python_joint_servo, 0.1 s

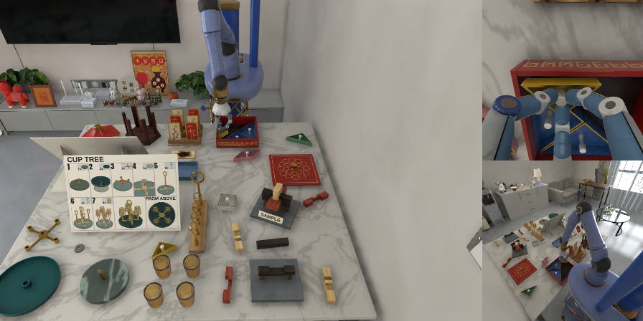R joints 20 36 17 132 142 -16 59, 396 -26 84, 2 1 -100, -87 49 -1, 9, tips 0 -15 146, 11 6 146, -9 5 146. Torso joints 585. Base. Camera 1782 50 1027, -77 1 -64, 1 100 0
arm.servo_j([0.350, 0.626, 0.297, 2.300, 2.485, -0.273, 1.035])
arm.gripper.move(0.009)
arm.move_thumb(0.000, -0.015, 0.146)
arm.move_index(0.011, 0.006, 0.146)
arm.move_middle(-0.009, 0.005, 0.146)
torso.move(0.585)
base.move(0.000, 0.000, 0.000)

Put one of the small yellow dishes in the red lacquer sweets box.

arm.servo_j([0.291, 0.635, 0.277, 2.279, 2.494, -0.324, 1.074])
arm.gripper.move(0.000)
arm.move_thumb(0.000, -0.005, 0.141)
arm.move_index(0.000, -0.002, 0.139)
arm.move_middle(0.000, -0.001, 0.141)
